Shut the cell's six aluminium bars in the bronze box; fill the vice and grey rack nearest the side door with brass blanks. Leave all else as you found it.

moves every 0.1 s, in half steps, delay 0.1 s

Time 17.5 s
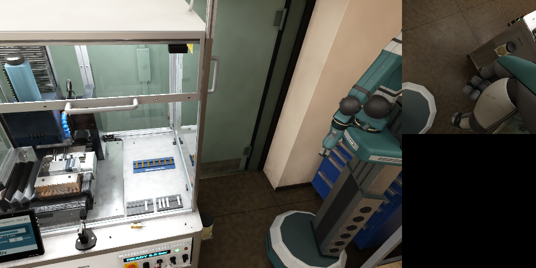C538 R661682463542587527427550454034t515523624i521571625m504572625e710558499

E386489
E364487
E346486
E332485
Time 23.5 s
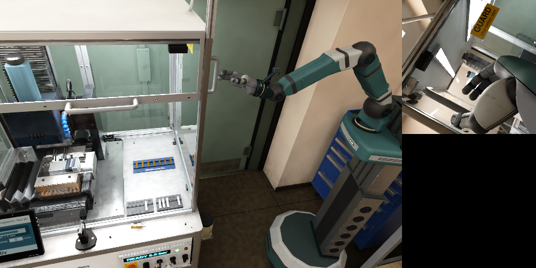C538 R531595451442465426421500562034t515522624i521571625m504572625e661580490

R447492462500496498500i500496500m500495500
R461486463500496500500t500504500i500496500m500495500
R476484471i500496500m500495500
R485488480500498500500t500504500i500495500m500495500
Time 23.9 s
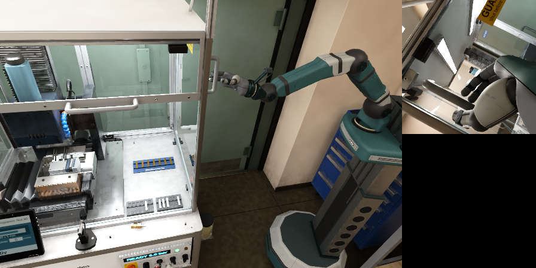C538 R521593444444465425420500559024t515528624i521566625m504566625e655587487

R490494485t500504500i500501500m500495500
R491496489i500502500m500495500
R493496493500500500500t500504500m500495500
R498498496t499504500m500495500
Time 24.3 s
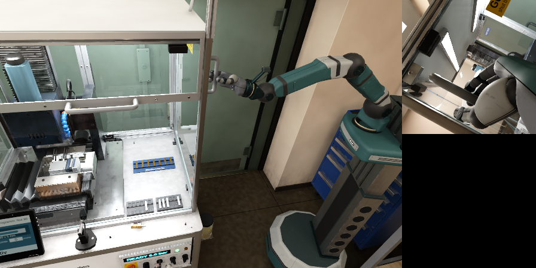C538 R519591440445465424419500558015t516532624i521565625m504559625e653590485

Rt499504500m500495500
R500498500500500500500t500504500m500495500
Rt500504500m500496500
R502500502t500504500
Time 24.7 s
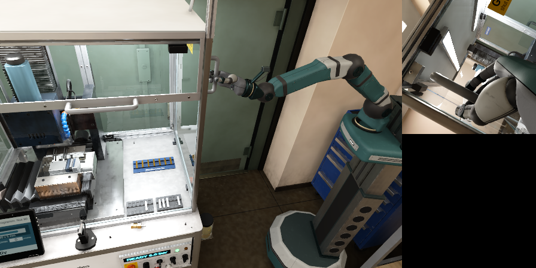C538 R518591439445466424419500558008t515537624i521566625m504553626e652591485

R515500506t500504500
R530500512t500504500
R545498518498500500500t501506498i500494499m500496499
R555498523496500502500t502515493i499487496m501491495
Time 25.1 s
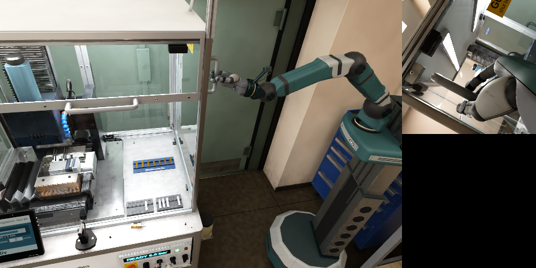C538 R521591440445466424419500558003t515541624i521566625m504553627e654588486

R569498532t503524487i499481493m501487493
R580498538498502502500t503523488i499484494m501490494
R589498549496502502500i500487495m500492496
R596498560494504503500t502521489
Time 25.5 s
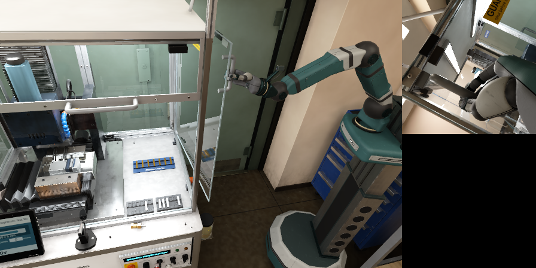C538 R535591447445463425419500559000t517548621i520558623m505548624e664578489

R600498570495506505500
R599498578497508504500
R593498583497508504500t502522488i499487495m501496498
R588498588495510505500
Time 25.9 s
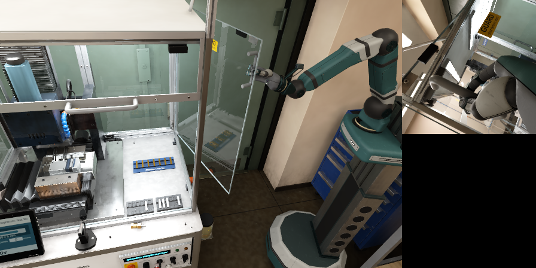C538 R553591458444460428421500561000t516548622i521557623m504545623e680567495

R582498592495512505500m501497499
R577498597495514505500m501496498
R569498600497516504500t503521489m501494497
R564500605497518504500
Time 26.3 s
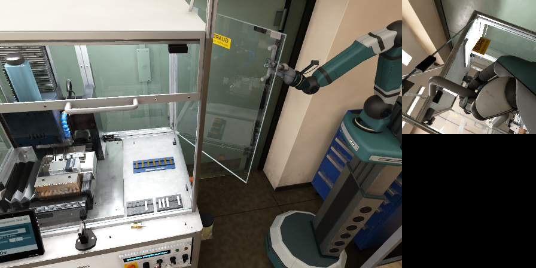C538 R575590480438456435428500569000t516549621i521557623m505544623e695561501

R560500607497520504500
R557498610495522505500m498495497
R542498593497520504500
R519498552
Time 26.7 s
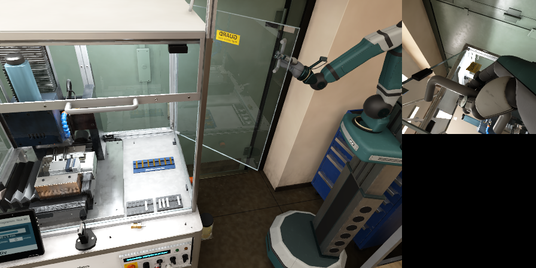C538 R588590502430453446439500579000t517549621i522557624m506543623e706558504

Rt503520489i499486494m501499498
Ri499485494
Rt503518490
Rt501511495i498490496m500501501
